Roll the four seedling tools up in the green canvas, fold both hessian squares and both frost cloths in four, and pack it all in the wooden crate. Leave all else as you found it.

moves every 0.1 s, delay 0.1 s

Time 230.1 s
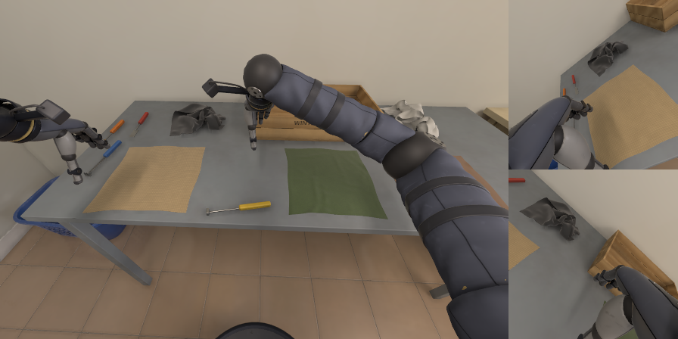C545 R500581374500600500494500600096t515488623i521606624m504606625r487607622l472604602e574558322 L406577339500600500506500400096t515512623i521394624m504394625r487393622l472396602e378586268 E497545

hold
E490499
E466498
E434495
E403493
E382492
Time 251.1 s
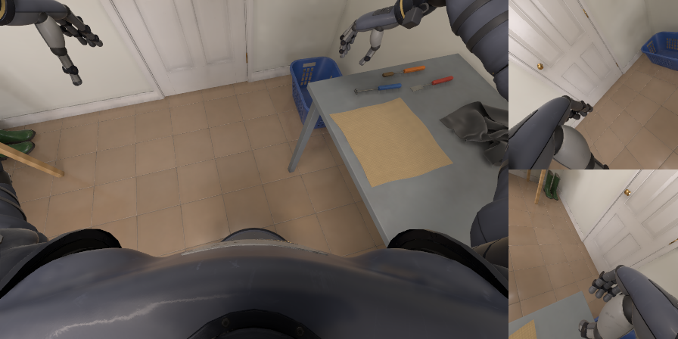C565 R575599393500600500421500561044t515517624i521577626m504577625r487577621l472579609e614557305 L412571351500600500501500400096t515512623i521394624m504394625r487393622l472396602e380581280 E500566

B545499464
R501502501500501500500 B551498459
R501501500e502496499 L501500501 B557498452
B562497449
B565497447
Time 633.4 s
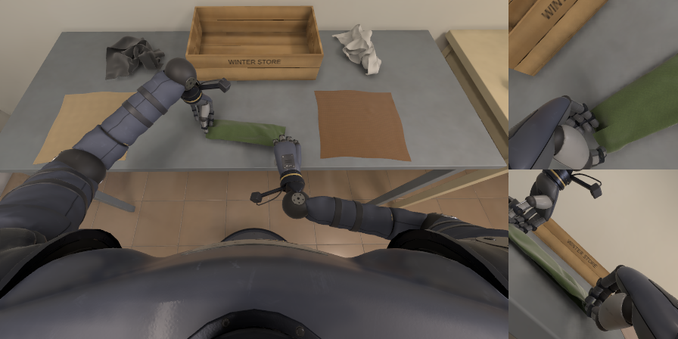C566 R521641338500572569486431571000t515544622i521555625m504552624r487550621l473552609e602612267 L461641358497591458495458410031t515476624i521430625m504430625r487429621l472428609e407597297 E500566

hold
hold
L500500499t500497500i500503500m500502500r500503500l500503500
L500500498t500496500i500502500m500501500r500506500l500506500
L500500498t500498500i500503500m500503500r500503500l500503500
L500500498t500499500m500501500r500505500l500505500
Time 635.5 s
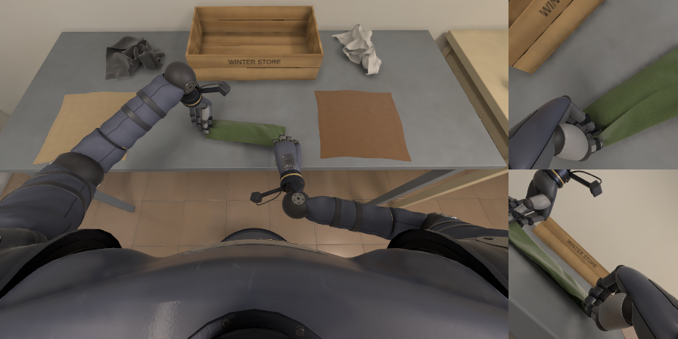C566 R521641338500572569486431571000t515544622i521555625m504552624r487550621l473552609e602612267 L461641356497591458495458409000t514462626i521450626m504452627r487453622l472451609e406597295 E500566

Lt501490497i499507498m500504498
Lt502485494i499509496m500505497
L500499499501500500500t502484494i499509496
L500498498503501500500
L499496496506501499500m501504498
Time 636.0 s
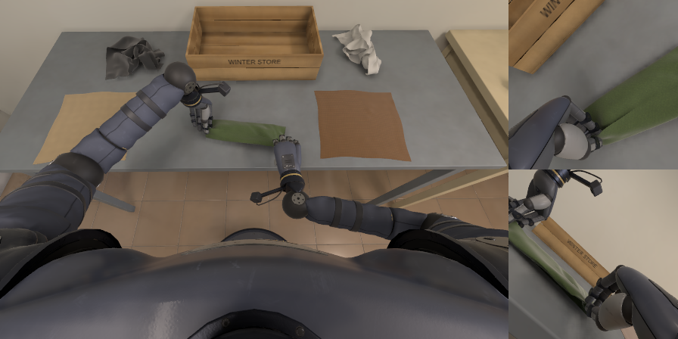C566 R521641338500572569486431571000t515544622i521555625m504552624r487550621l473552609e602612266 L461641356497591459495459409000t514461625i522451625m503453626r487453622l472451609e406598295 E500566

L498495493508501499500
L499494492510502499500
L499494493510502499500
L499495494510502499500
L499496494509501499500
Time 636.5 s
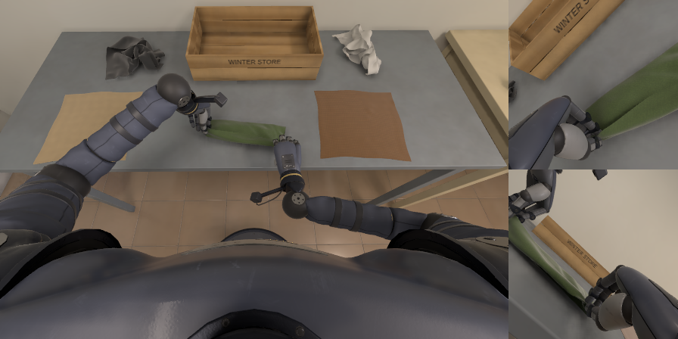C566 R521641338500572569486431571000t515544622i521555625m504552624r487550621l473552609e603612267 L460638353498597475491475404000t514460625i522451625m504453626r487453622l472451609e400598289 E500566

L499496494507501499500e489498491
L499497496505501500500i498508497
L499498498504501500500
hold
hold
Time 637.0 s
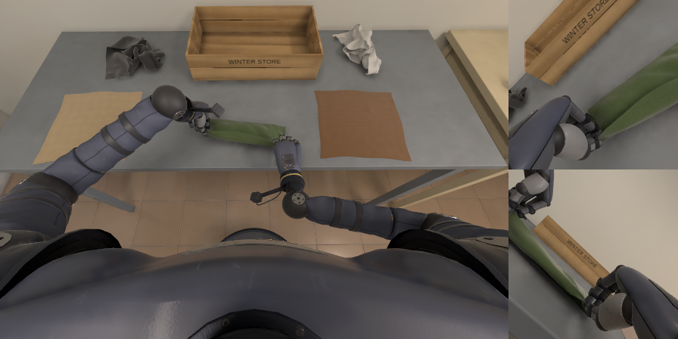C566 R521640338500572569486431571000t515544622i521555625m504552624r487550621l473552609e603612267 L460636351499599487489487402000t514460625i521451625m504453626r487453622l472451609e395598284 E500566

hold
L499500497503500500500
R500500499 L499500494508501499500
R500499498 L499500492512501498500
R500499497 L498500490514501498500
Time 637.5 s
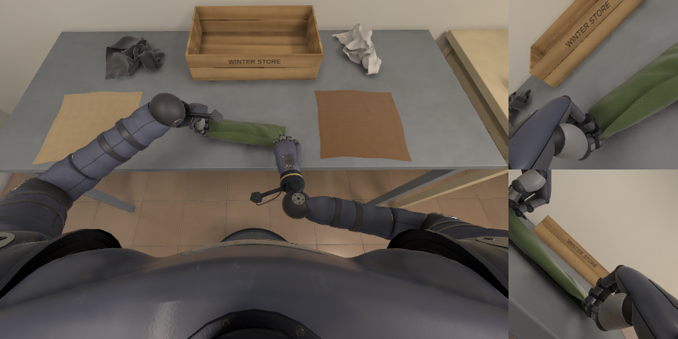C566 R521640338500572569486431571000t515544622i521555625m504552624r487550621l473552609e602612266 L460637350499600495488495401000t514460625i521451625m504453626r487453622l472451609e393598281 E500566

R501500497 L498500489515502498500
R501500498 L498500490515502498500
R500500498 L499501490516501498500
R500501497 L499502490516501498500
R501501497 L498504490515502497500
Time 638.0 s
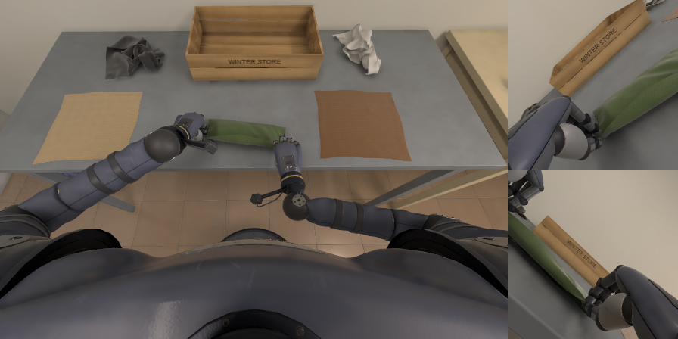C566 R521640337500572569486431571000t515544622i521555625m504552624r487550621l473552609e603612266 L459637345503597524486524404000t514460625i521451625m504453626r487453622l472451609e387599267 E500566

R501501497 L498507490515502497500
R500502497 L499508491514501498500
R500502498 L499508492513501498500e500504476
R501502499 L499507494510501498500
R501501499 L499506496507501499500
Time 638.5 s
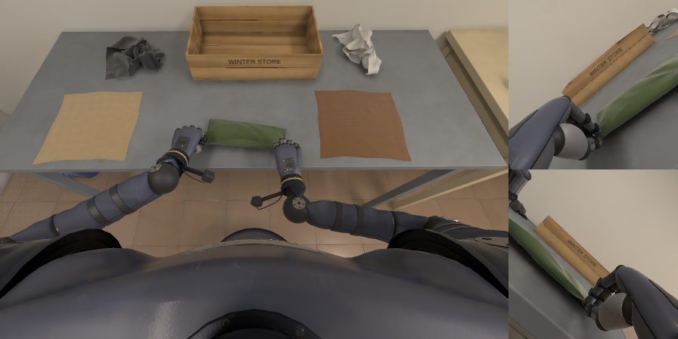C566 R521641335500572569486431571000t515544622i521555625m504552624r487550621l473552609e603612265 L459640342509587548485549414000t513460625i521451625m504453626r487453622l472451609e385602252 E500566

R500501499 L500503498
L500501499501500500500
hold
hold
R502500498 L498502498503500499500
R504501497 L496503496506500499500
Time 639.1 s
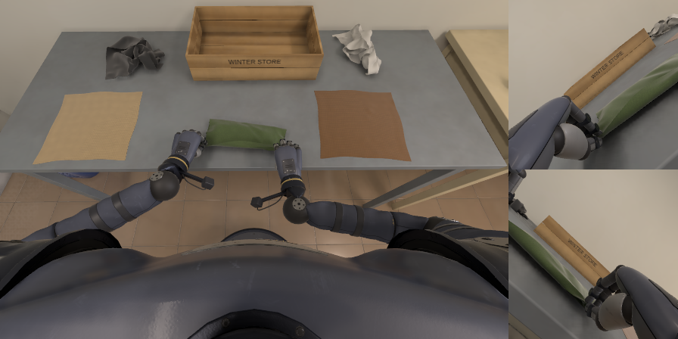C566 R521642335500572569486431571000t515544622i521555625m504552624r487550621l473552609e603612264 L459641341510584553485554417000t514460625i521451625m504453626r487453622l472451609e385603247 E500566

R504502496 L495504494507500499500
R504502496 L496504494506500499500
L497503497
R502501500 L498501499501500500500
hold
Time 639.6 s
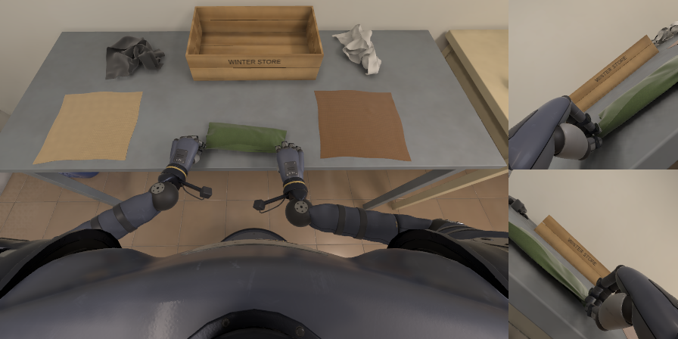C566 R523642333500572569486431571000t515545622i521555625m504552624r487550621l473552609e604612263 L457643339511579560486561422000t514460625i521451625m504453626r487453622l472451609e386604241 E500566

L498500501
hold
R502499499t500501500i499496499m500501501r500502500l500502500 L498499500t502490497i499505498m501501499r500498500l500497500
R502498499t500494501i500501500m500505501r500507500l499506500 L498498499t502496498i500500499m500497499r500495500l500496500
R501497498t500489502i500504500m500507501r500509500l500507500 L498497498t501506499i500488501m500487500r500488500l500489500
R501497498t500490502i500504500r500508500l500507500 L498497498t501501500i500496500m500494500r500494500l500495500
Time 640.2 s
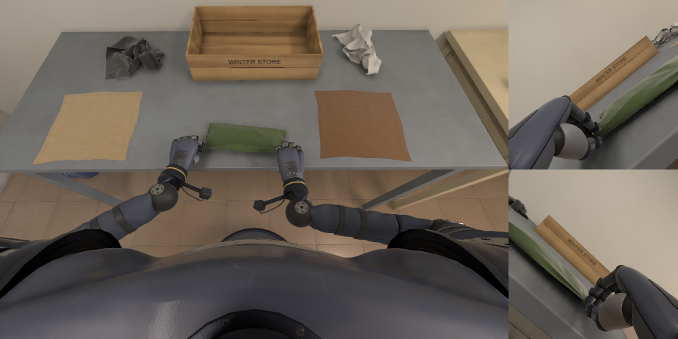C566 R523642333500572569486431571002t515539623i521557625m504557625r487556621l472557609e605611263 L457642338511579560486561422000t515460624i521447626m504447625r487447622l472446609e386603240 E500566

R500497498t500491501i500507500m500507500r500508500l500508500 L500497498t501510500i500489499m500489500r500489500l500490500
R500497498i500504500m500504500r500505500l500506500 L500497498t500505501i500496500m500496500r500495500l500494500
R500497498t500494500i500506500m500506500r500506500l500507500 L500497498t500509500i500491500m500491500r500491500l500491500
R500498498 L500497498l501493500
R500499499 Lm500496500
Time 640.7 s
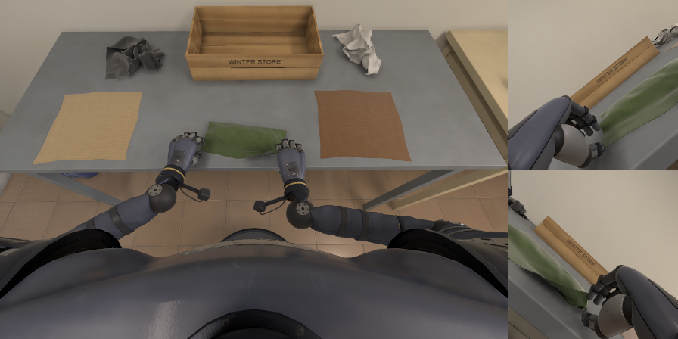C566 R523640332500572569486431571021t515529624i521565625m504565625r487566621l472568609e605611262 L457641337511579560486561422022t515471624i521435625m504435625r487434622l472433610e385602240 E500566

Li500499500
hold
hold
R507498499499500500500t500498500i500501500m500501500r500501500l500501500 L495498499499500500500t500501500i500499500m500499500r500499500l500499500
R513496498497500500500t500496500i500503500m500503500r500503500l500503500 L489496498497499501500t500503500i500497500m500497500r500497500l500497500
R517494498494500500500 L487493498494500501500
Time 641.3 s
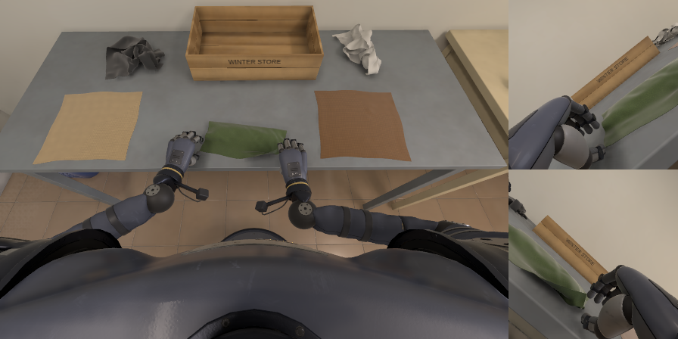C566 R526640331500574568486433573026t515526624i521568625m504568625r487568621l472570609e608609262 L454640336510580559486559421026t515474624i521432625m504432626r487432622l473430609e383600240 E500566

R518491500491501500500t500496500i500504500m500504500r500503500l500504500e517484504 L487490500491500501500t500504500i500497500m500497500r500496500l500497500
R514488505488501500500 L489488504489500502500i500498500m500498500l500498500
R509487509486501501500t500497500i500503500m500503500r500503500l500503500 L494487507488501503500t500503500i500497500m500497500r500497500l500497500
R506485512484501501500 L496485511487501503500
R505484514483501501500t500497500i500502500m500502500r500503500l500502500 L497484513486502503500t500503500i500497500m500497500r500498500l500497500
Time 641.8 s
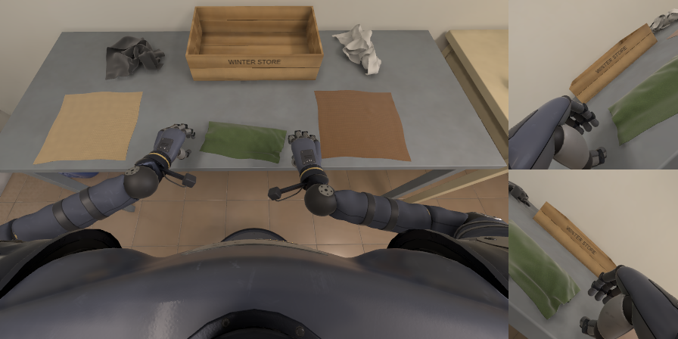C566 R532635333500586551488449585035t515522624i521572625m504572625r487572621l472574609e614603265 L449634338508590543483544412035t515478624i521428625m504428626r487427622l473426610e376591248 E500566

R502485515483501501500 L498486513486502503500
R500487514485501500500i500502500m500502500l500502500 L498488513488501502500r500498500
R499490511488501500500i500501500m500501500 L498490510491501501500
R499493508492501501500 L499493507493501501500
R500496503496500501500 L500496503
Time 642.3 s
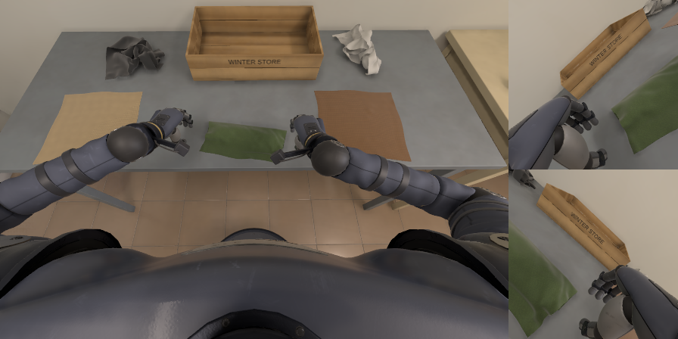C566 R533628339500597526490474596039t515520624i521574625m504574625r487575621l472577609e613599277 L448628343505597522479523405039t515480624i521426626m504426626r487425622l473424610e374585261 E500566

R500499501499500500500
R500500500
hold
R500500500t500498500i500502500m500502500r500502500l500502500
R497500501499501500500e497499506
R493500503498502500500t500496500i500504500m500504500r500504500l501504500 L498500501
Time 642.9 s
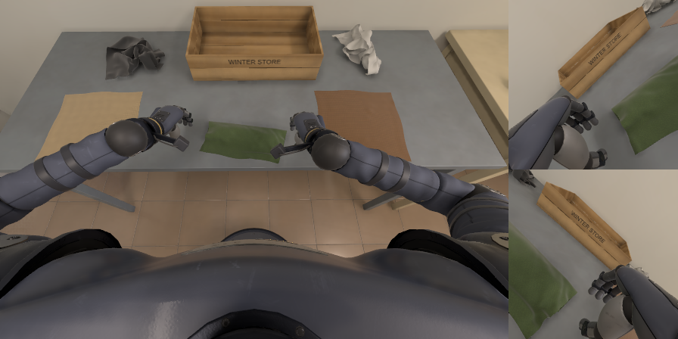C566 R533628340500597524490476597041t515519624i521575625m504575625r487576621l472578609e612598280 L448628344504598520479521404039t515480624i521426626m504426626r487425622l473424610e375584263 E500566

R489500506498502500500t500496500i500504500m500504500r500504500l501504500 L496500502
R485499508497503501500t500496500i500504500m500504500r500504500 L495500502500501500500
R482499508497504501500t500495500i500505500m500505500r500505500l500504500 L494500503
R481499508497504501500i500503500m500503500 L493500504500501500500
R480500509496503501500t501494500i500505500m500505500r500506500l500505500 L493500504500502500500
